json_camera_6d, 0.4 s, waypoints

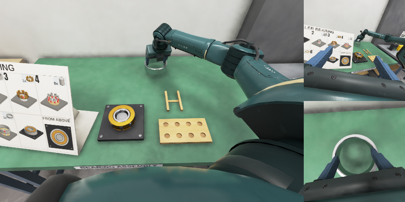R 21 -211 759, -10 24 96, 97 -18 15, 83. L -405 144 122, 41 -62 66, 91 28 -30, 110. Base. Head -31 48. Camera 497, 0 -67 -74
{"right": {"position": [0.021, -0.211, 0.759], "rotation": [-0.210, -0.953, 0.218, 0.972, -0.180, 0.151], "gripper": 0.083}, "left": {"position": [-0.405, 0.144, 0.122], "rotation": [0.002, -0.728, -0.686, 0.911, 0.284, -0.299], "gripper": 0.110}, "base": [0.000, 0.000, 0.000], "head": [-0.550, 0.832]}

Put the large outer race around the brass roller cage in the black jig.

{"right": {"position": [-0.006, -0.200, 0.674], "rotation": [-0.294, -0.935, 0.198, 0.943, -0.250, 0.220], "gripper": 0.086}, "left": {"position": [-0.405, 0.145, 0.122], "rotation": [0.001, -0.727, -0.687, 0.911, 0.284, -0.299], "gripper": 0.110}, "base": [0.000, 0.000, 0.000], "head": [-0.548, 0.830]}
